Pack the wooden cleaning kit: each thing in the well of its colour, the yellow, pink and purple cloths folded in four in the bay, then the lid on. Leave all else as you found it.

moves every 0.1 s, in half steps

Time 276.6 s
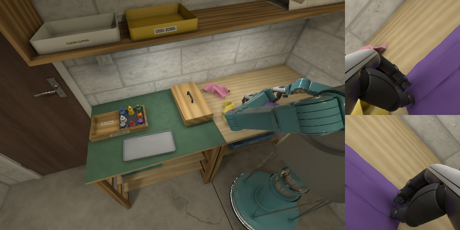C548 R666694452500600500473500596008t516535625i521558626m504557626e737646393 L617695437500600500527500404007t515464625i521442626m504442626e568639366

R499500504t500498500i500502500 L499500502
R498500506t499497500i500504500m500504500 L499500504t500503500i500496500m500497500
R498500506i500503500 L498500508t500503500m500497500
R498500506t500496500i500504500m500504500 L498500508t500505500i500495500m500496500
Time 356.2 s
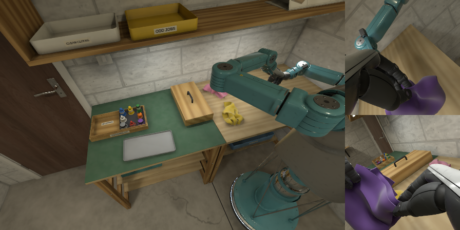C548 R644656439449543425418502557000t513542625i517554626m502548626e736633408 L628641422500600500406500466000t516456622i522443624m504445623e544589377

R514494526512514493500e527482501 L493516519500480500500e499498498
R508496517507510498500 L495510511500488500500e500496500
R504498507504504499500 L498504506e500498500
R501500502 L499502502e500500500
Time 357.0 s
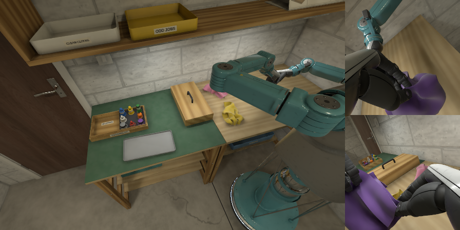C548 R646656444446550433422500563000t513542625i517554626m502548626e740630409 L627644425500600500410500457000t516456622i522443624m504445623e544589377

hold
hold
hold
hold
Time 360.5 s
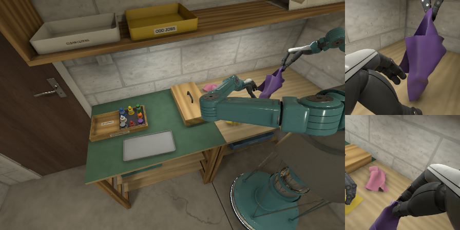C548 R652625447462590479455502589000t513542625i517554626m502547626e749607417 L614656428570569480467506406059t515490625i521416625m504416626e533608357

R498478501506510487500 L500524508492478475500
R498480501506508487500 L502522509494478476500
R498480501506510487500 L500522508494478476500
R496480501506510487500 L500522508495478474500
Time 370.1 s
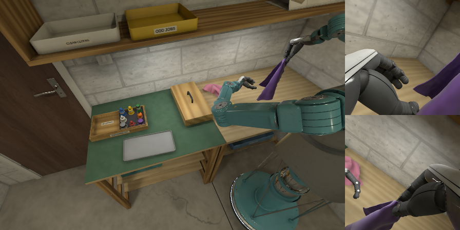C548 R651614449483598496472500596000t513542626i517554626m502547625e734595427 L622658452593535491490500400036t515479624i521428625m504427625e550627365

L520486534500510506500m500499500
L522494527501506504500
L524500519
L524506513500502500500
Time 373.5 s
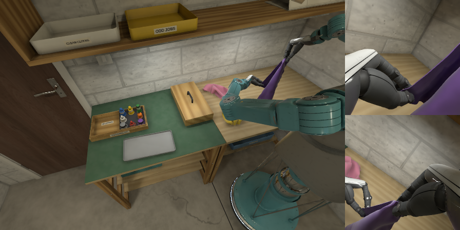C548 R651614449483598495472500596000t513542626i517554626m502547625e734595427 L636661455592538487486500401000t515462625i521449626m504449626e561628373

Lt501492498i499505498m500502499
Lt502483494i498512496m500505497
Lt503474489i498518492m501508495
Lt504472487i498520491m501509495
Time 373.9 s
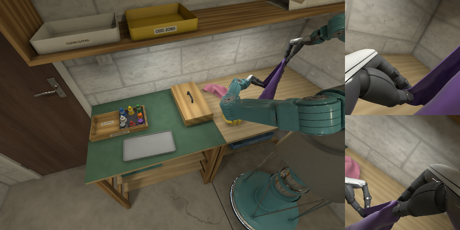C548 R651614449483598495472500596000t513542626i517554626m502547625e734595427 L636661455592538487486500401000t514461625i520449626m504450625e561628373

Lt504472488
Lt504473488
Li498518492
hold
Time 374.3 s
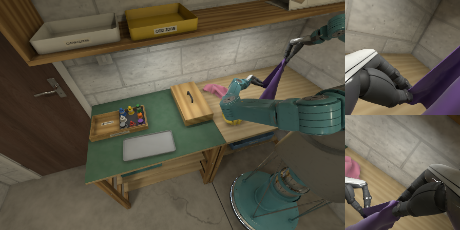C548 R651614449483598495472500596000t513542626i517554626m502547625e734595427 L636661456592538487486500401000t513460625i521450625m504450625e561628373

hold
hold
hold
hold
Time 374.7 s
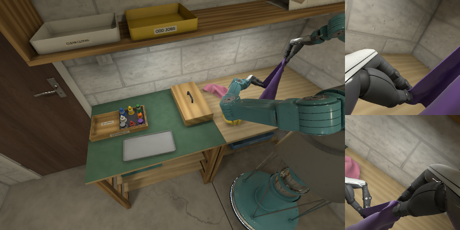C548 R651614449483598495472500596000t513542626i517554626m502547625e734595427 L636661455592538487486500401000t513460625i521451625m504450625e561628373

hold
hold
hold
hold
hold
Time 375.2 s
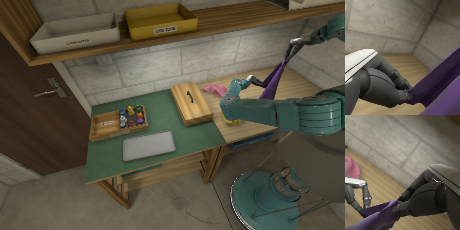C548 R651614449483598495472500596000t513542626i517554626m502547625e734595427 L636661455592538487486500401000t513460625i521451625m504450625e561628373

hold
hold
hold
hold
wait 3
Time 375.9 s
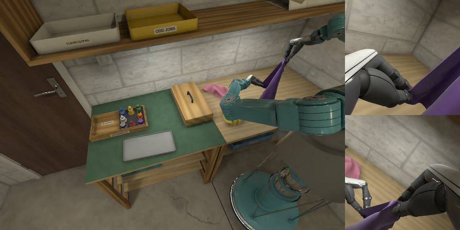C548 R651614449483598495472500596000t513542626i517554626m502547625e734595427 L636661455592538487486500401000t513460625i521451625m504450625e561628373

Le503508495
Le509520490
Le516526488
Le518526486
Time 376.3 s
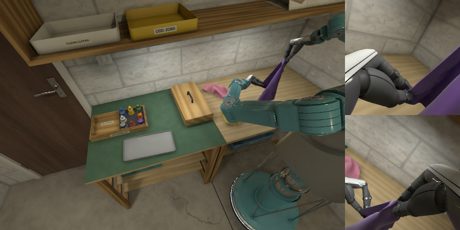C548 R651614449483598495473500596000t513542626i517554626m502547625e734595427 L636661455592538487486500401000t513460625i521451625m504450625e563631372

Le518524488
R505502503 L496494499501498504500
R512502509 L492486500501496511500
R519502515 L485476502502496517500
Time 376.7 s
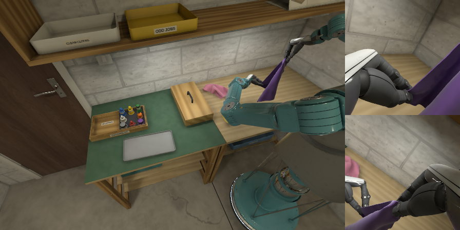C548 R652614450483598495473500596000t513542626i517554626m502547625e736595426 L635660456590541489488500401000t513460625i521451625m504450625e563633370

R524502519 L484470500502494523500
R528502520 L481466501503492526500
R530504520499502498500 L481466501503494526500
R525506521 L483468502502494525500
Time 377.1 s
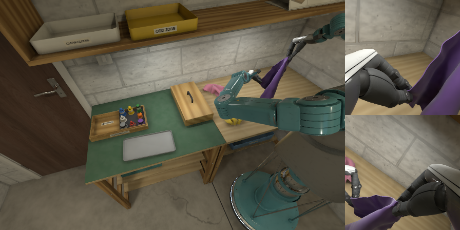C548 R658615454484599495473500596000t513542626i517554626m502547625e740595425 L631654456582557494492500400000t513460625i521451625m504450625e553622372

R523508523 L484468504502492525500
R524510525 L488470505502492525500
R524514527502500499500 L490474506500492525500
R522516527503500497500 L494478509498492524500
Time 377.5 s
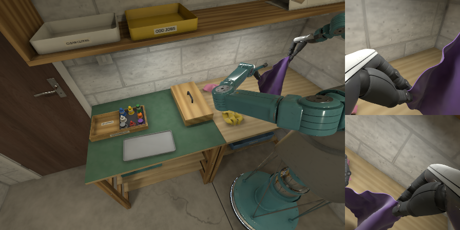C548 R663617459484599495473500596000t513542626i517554626m502547625e744596423 L628648457570572499498500400000t513460625i521451625m504451625e549612375

R519520528501500496500 L495478509498492524500
R518522527501500496500 L495478509500490523500
R518522527501500496500 L495480511500490523500
R518520527501500496500 L497480512500492525500
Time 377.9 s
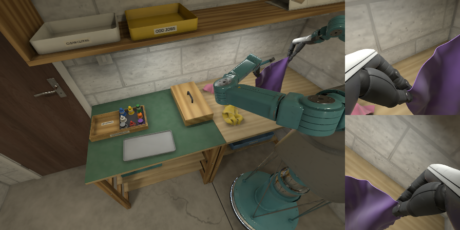C548 R667622465487599496473500596000t513542626i517554626m502547625e746598422 L626644459557582503506499400000t513460625i521451625m504451625e551606379

R517520529501500496500 L499480512500492525500
R517522529501500496500 L499484512498490524500
R515522529 L499486512498490524500
R512520526503500497500 L499486512498492522500
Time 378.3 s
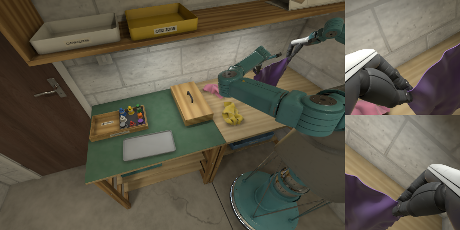C548 R671626472490599496473501596000t513542626i517554626m502547625e747599421 L625641462540591505513500401000t512460625i521451625m504451625e556601384

R508518523 L499488512497494520500
R503516521501500498500 L498490514497494518500
R503516521501502496500 L500490515497492518500
R503516521 L500492516497492518500
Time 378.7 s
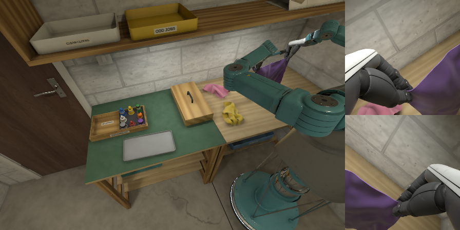C548 R672630477492600498473500596000t513542626i517554626m502547625e746600421 L624638465527596505518500402000t512460625i521451625m504451625e561596388

R503516519501500498500 L500494515498494516500
R503516519501500498500 L500494515498494516500
R501514521501500496500 L500494515496492515500
R503514521 L500494516495492517500
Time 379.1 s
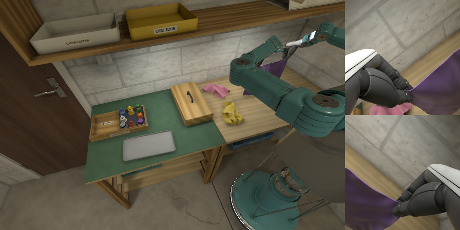C548 R672634481494600498473501596000t513542626i517554626m502547625e744601422 L624637468515599503523499403000t512460625i521451625m504451625e568592392

R503514521502500499500 L500494515497494518500
R502512515e495496503 L501494511499496512500
R500506508501500498500 L500496506500496508500
R499502504
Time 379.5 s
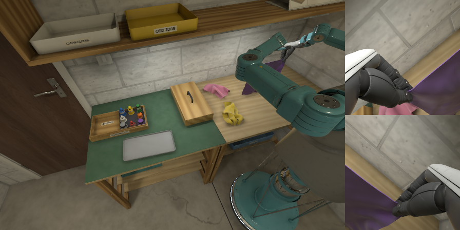C548 R673636485495600499473500596000t513542626i517554626m502547625e742601422 L623636471506600502527500404000t512460625i521451625m504450625e574590394

L499500502
hold
hold
hold
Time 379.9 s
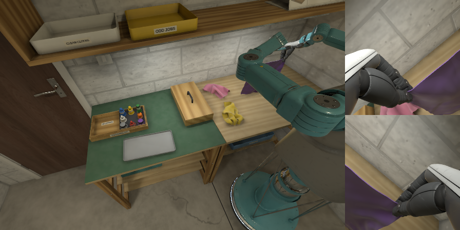C548 R673636485495600499473500596000t513542626i517554626m502547625e742601423 L623636471505600502527500404000t512460625i521451625m504450625e575590395

hold
hold
hold
hold
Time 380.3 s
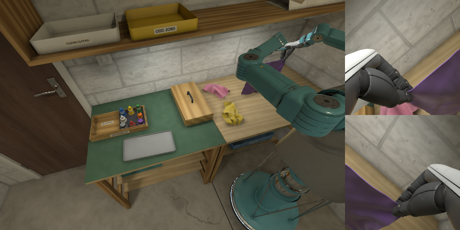C548 R673636485495600499473500596000t513542626i517554626m502547625e742601423 L623636471505600502527500404000t512460625i521451625m504450625e575590395

hold
hold
hold
hold
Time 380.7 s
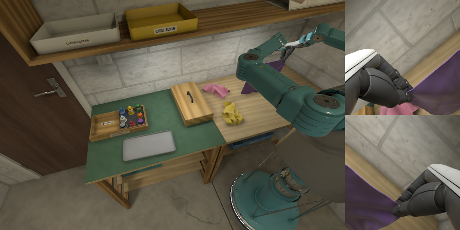C548 R673636485495600499473500596000t513542626i517554626m502547625e742601423 L623636471505600502527500404000t512460625i521451625m504450625e575590395

hold
hold
hold
hold
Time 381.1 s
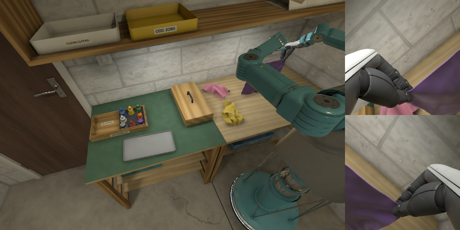C548 R673636485495600499473500596000t513542626i517554626m502547625e742601423 L623636471505600502527500404000t512460625i521451625m504450625e575590395

hold
hold
hold
hold
R503504497 L501504496
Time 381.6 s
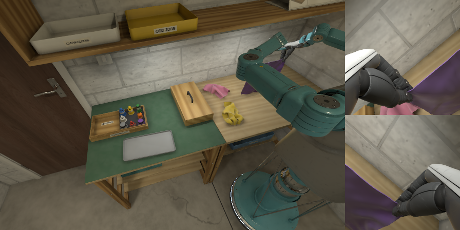C548 R673636485495600499473500596000t513542626i517554626m502547625e742601423 L623636471505600502527500404000t512460625i521451625m504450625e575590395

R505508491 L503508490
R504514486 L504514486
R505516483 L505518483498500499500
R506516479499498502500 L504518478
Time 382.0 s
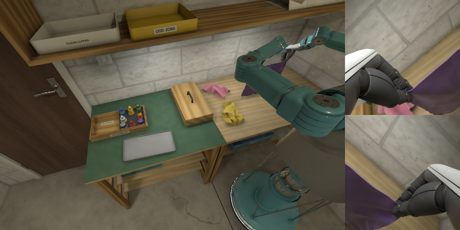C548 R674639481495600499473500596000t513542626i517554626m502547625e744602421 L624639467505600501527500404000t512460625i521451625m504450625e573591394

R508516477 L504516476
R509516475 L507514475
R508516471 L508516471
R509514467 L509514467e488502497
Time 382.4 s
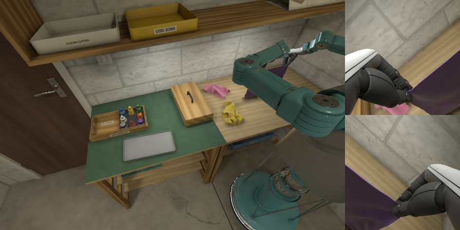C548 R675643476494600498472500596000t513542626i517554626m502547625e749604418 L626643462505600501527500404000t512460625i521451625m504450625e571593393

R509512467 L509512467
R509512467 L509512467
R509512467 L509514467
R509514467 L509514467
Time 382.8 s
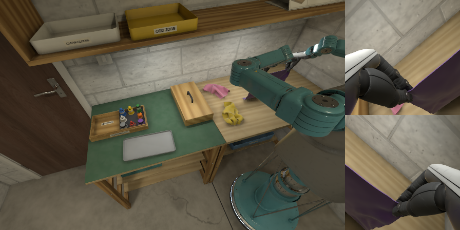C548 R677645468494600499472500596000t513542626i517554626m502547625e753605415 L628645454505600501527500404000t512460625i521451625m504450625e569595392

R511514468 L509514467
R509516467 L509516467
R509518467 L509518467
R508522469 L508520469
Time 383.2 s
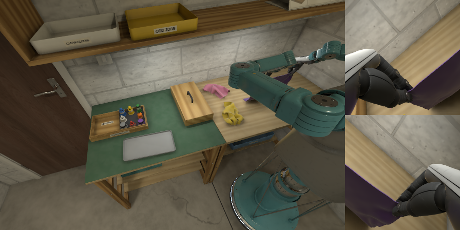C548 R679649461494600499472500596000t513542626i517554626m502547625e757606412 L630649447505600501527500404000t512460625i521451625m504450625e567597391

R508524469 L508522469
R508524469 L509524467e501508498
R509524467 L509524467
R511524468 L508524469
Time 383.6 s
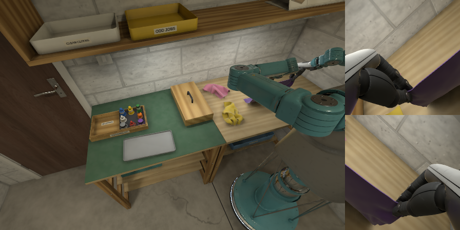C548 R681654454494600498472500596000t513542626i517554626m502547625e761607408 L632654440505600501527500404000t512460625i521451625m504450625e567600390

R508524469 L508526469
R508526469e514498487 L508526469
R508526469 L508524469
R508524469 L509524467
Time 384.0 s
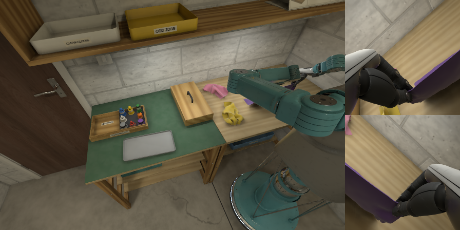C548 R683660448494600498472500596000t513542626i517554626m502547625e764608405 L634659434505600501527500404000t512460625i521451625m504450625e567604389

R509524467 L509526467
R508524469 L510524470
R510524470 L508524469
R511526468 L508524469e505512497
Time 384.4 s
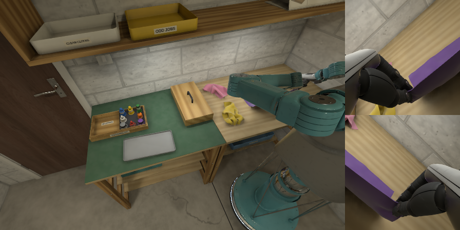C548 R685665441494600498472500596000t513542626i517554626m502547625e766609402 L636665427505600501527500404000t512460625i521451625m504450625e568608389

R508524469 L508524471
R506516479 L506518477
R503510488 L504510486
R502506494 L502504494
